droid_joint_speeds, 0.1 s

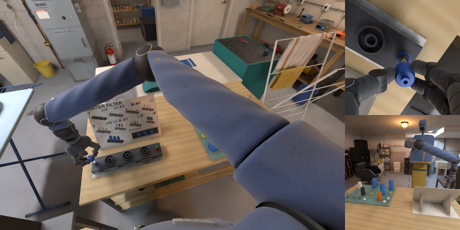R joints 88 -19 -112 80 -69 1 65, 570 379 120, 0 0 -100, -57 82 0, 21, tips 0 -21 176, 15 22 178, -15 23 178. Torso joints 905. Head -9 48. Camera 136 -12 879, 66 -11 -74, -16 -99 0

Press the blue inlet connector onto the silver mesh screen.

[-0.12, 0.18, 0.00, 0.17, 0.19, -0.14, -0.02, 0.96, 0.000, 0.000, 0.000, 0.000, 0.000, 0.000, 0.000, 0.000, 0.000, -0.001, 0.00, 0.00]
